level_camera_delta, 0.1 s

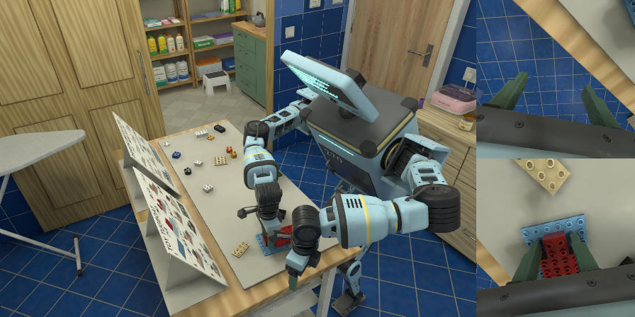R 59 884 761, 1 100 0, -30 0 95, 44. L 137 818 569, -1 100 0, 57 1 82, 82. Base. Camera 1764, -3 58 82, 100 5 0

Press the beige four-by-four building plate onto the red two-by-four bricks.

R498486504 L500500500 B500500500
